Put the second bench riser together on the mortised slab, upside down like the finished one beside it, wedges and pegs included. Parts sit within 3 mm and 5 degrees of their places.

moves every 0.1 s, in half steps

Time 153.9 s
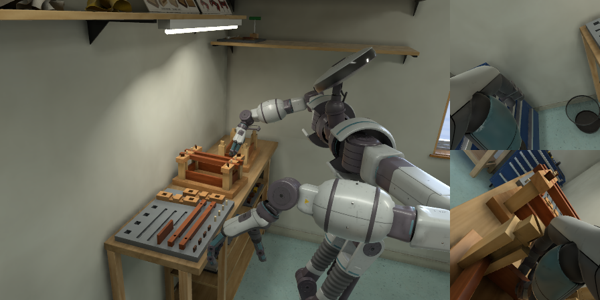C522 R521708751470595500474492404009t521542652i529572654m506572654e639617749 L513665451500600500600500502119t522514652i530370654m506370654e645612407

Ri500501500m500501500
Rt500500499
Rt500498500i500503500m500503500
Rt500495500i500506500m500507500
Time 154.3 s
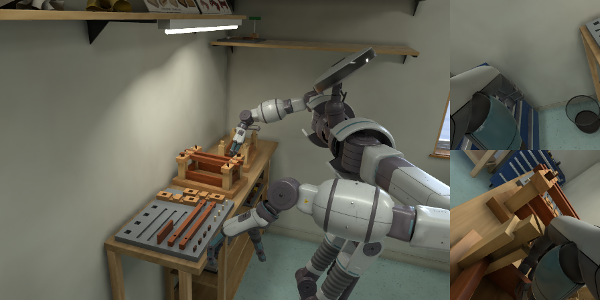C522 R521708751470595500474492404013t521541652i529574654m506574654e639617749 L513665451500600500600500502119t522514652i530370654m506370654e645612407

Rt500494501
Rt500497501i501504501
hold
hold
R504486498
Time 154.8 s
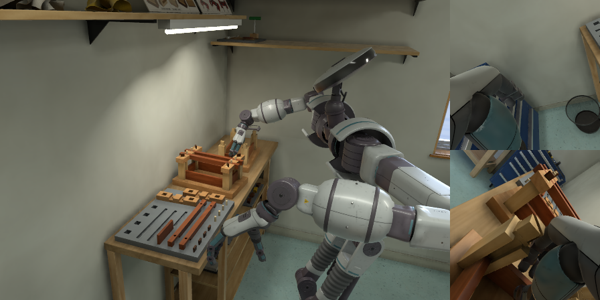C522 R521708751470595500474492404022t521537653i530579655m506579654e639617749 L513665451500600500600500502119t522514652i530370654m506370654e645612407

R508458494e529506495
R507436477500506500500m499500500
R488432446500514500500
R475448419500520496500
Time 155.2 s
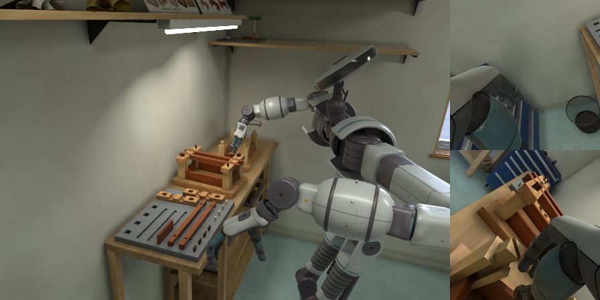C522 R521698747470595502469492405022t521537653i530579655m506579654e645617748 L514665451500600500600500502119t522514652i530370654m506370654e645610407

R461446404499522498500
R457450401499522498500
R457450401500522500500
R459450400498522501500e486490502
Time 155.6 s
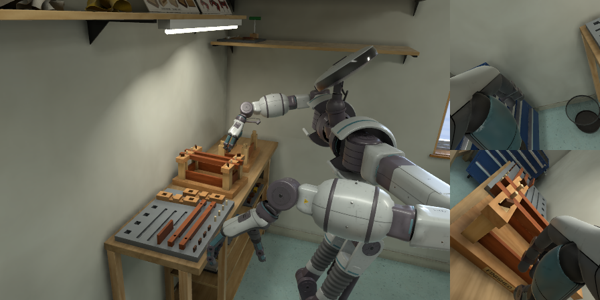C522 R513687727473596507454494411022t521537653i530579655m505579654e645614748 L513665451500600500600500502119t522514652i530370654m506370654e645611407

R460450402498522501500e479496503
R459454400497522499500
R455458397499524498500
R454468395499524498500
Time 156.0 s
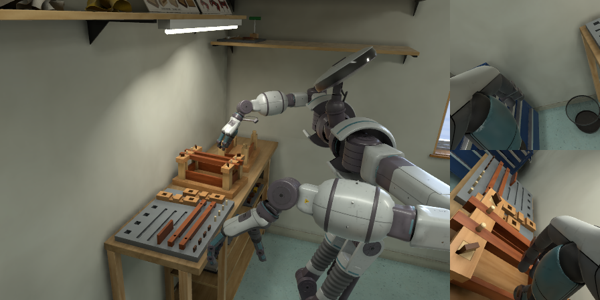C522 R505677707475596512440494420022t521537653i530579655m505579654e639612749 L513665451500600500600500502119t522514652i530370654m506370654e645611407

R454478394498524501500
R455486391498526501500
R455492391500526500500
R454496391500526500500
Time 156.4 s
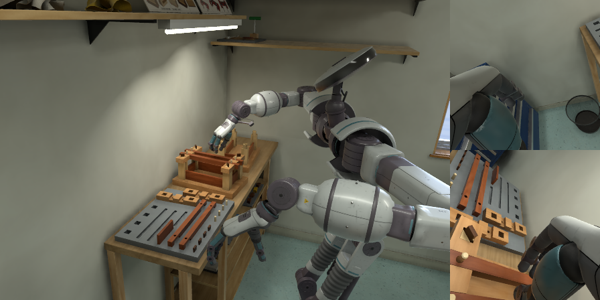C522 R495674685479596516427495432022t521537653i530579655m505579654e623612750 L513665451500600500600500502119t522514652i530370654m506370654e645611407

R454500391500526500500
R455502391499526498500
R452500390499526498500e364502481
R452498390500526500500e357496469
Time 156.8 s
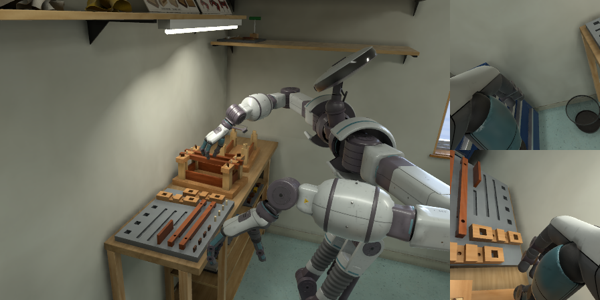C522 R486674663483597520415496447022t521537653i530579655m505579654e597613748 L513665451500600500600500502119t522514652i530370654m506370654e645611407

R453496392500526500500
R454502391499526498500
R454502391497526499500
R454500391498526501500e359502428
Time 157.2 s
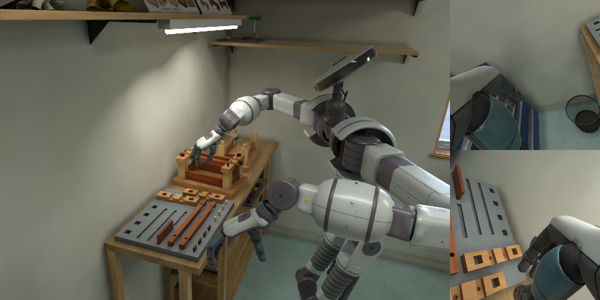C522 R477674641488597522407496464022t521537653i530579655m505579654e567614737 L513665451500600500600500502119t522514652i530370654m506370654e645611407

R455502393500524500500e363500417
R455502393500524500500e369502407
R454500391499524498500e379506400
R456506395499524498500e388506396
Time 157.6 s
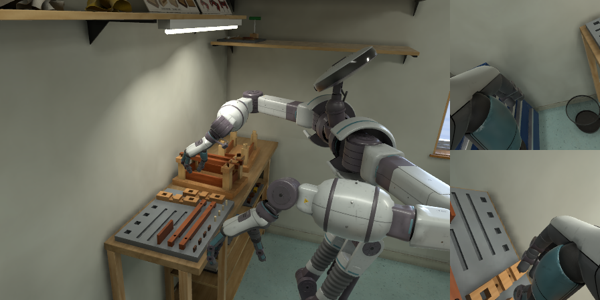C522 R467674619492597523402497481022t521537653i530579655m505579654e540614719 L513665451500600500600500502119t522514652i530370654m506370654e645611407

R458514398499524498500e401510395
R461526405500522500500e412518396
R461528410498520501500e426520400
R465542417500520500500e436528404
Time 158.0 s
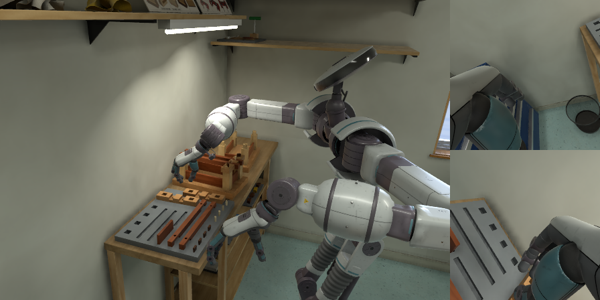C522 R459678599497597523400498498022t521537653i530579655m505579654e521617697 L513665451500600500600500502119t522514652i530370654m506370654e645611407

R467544422498520501500e446528406
R468544424498518501500
R469550426498516501500
R468548424500516500500
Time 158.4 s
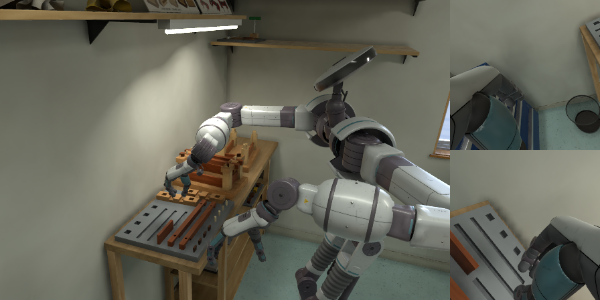C522 R453688583501597522401498511022t521537653i530579655m505579654e511624678 L513665451500600500600500502119t522514652i530370654m506370654e645611407

R468548424498518501500e468530405
R468548424498518501500e472528405
R467548427499518503500e477530405
R469548426498518501500e482534402
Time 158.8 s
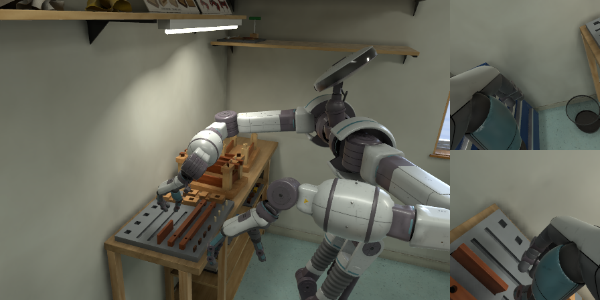C522 R446697567504598521403499524022t521537653i530579655m505579654e506630658 L513665451500600500600500502119t522514652i530370654m506370654e645611407

R469548426498518501500e488532401
R472540438498514501500
R485524465
R496508491501502502500
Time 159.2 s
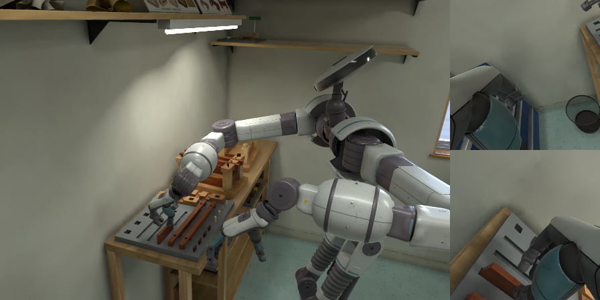C522 R441706554507598520406500534022t521537653i530579655m505579654e504636641 L513665450500600500600500502119t522514652i530370654m506370654e645611407

hold
hold
hold
R499516503
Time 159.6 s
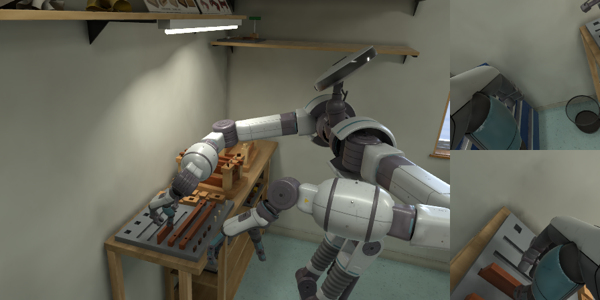C522 R441705555506598520406499534022t521537653i530579655m505579654e504636641 L513665451500600500600500502119t522514652i530370654m506370654e645611407

R501532506t500501500i500498500m500499500
R501542511t500505500i500494500m500495500
R501536511498500501500
R502524508t500504500i500494500m500495500
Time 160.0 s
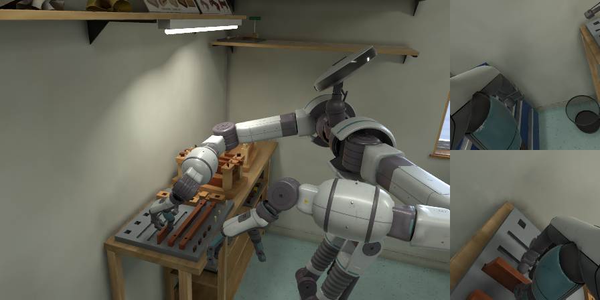C522 R441712557506598520406499534014t521541653i530575655m505576654e505640642 L513665451500600500600500502119t522514652i530370654m506370654e645611407

R502512504t500504500i500495500m500495500
Rt500504500m500495500
Rt501504498i500496498m500499499
Rt502516494i500489495m501496497
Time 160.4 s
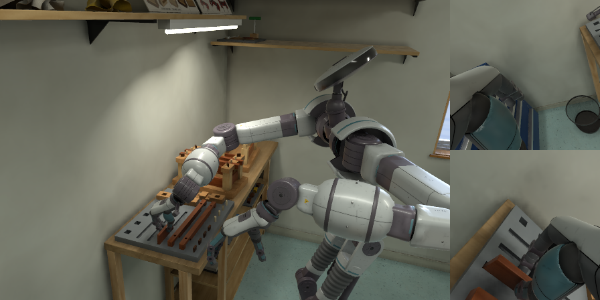C522 R441714557506598520406499534009t521542653i530571655m505572655e505641643 L513665451500600500600500502119t522514652i530370654m506370654e645611407

R500502500t503526490i499483493m501493496
Rt503527490i499482493
Rt503528489i499480492m500492497
Rt504529488i500479491m500491496
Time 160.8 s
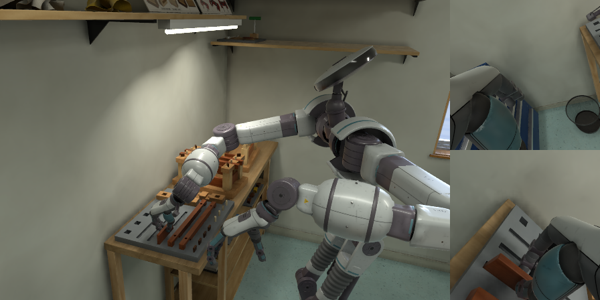C522 R441714557506598520406499534006t521545652i530571654m506572654e505641643 L513665451500600500600500502119t522514652i530370654m506370654e645611407

R500496500t504528488
R500484500t504527489i499480492e496486502
R500472500t502526490i497481492m501492496e495478503
R500464500t502525490
